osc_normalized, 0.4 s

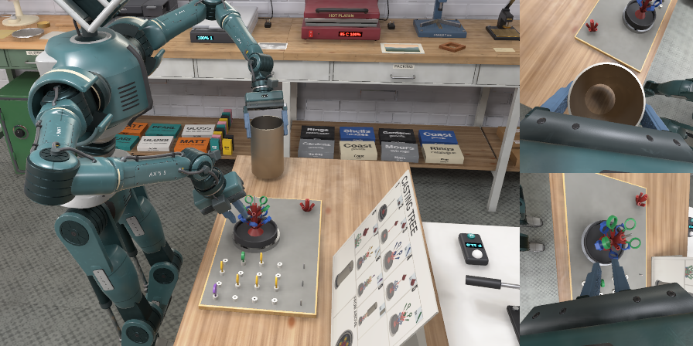R 428 -236 120, 35 35 -87, 89 18 43, 20. L 455 147 147, 14 -54 -83, -96 -26 0, 99. Base. Camera 631 -1253 866, -12 85 -52, 99 13 -2

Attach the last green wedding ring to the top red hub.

[0.071, -0.237, -0.144, -0.104, 0.398, -0.191, 0.63, 0.000, 0.000, 0.000, 0.000, 0.000, 0.000, -0.56, 0.000, 0.000, 0.000]
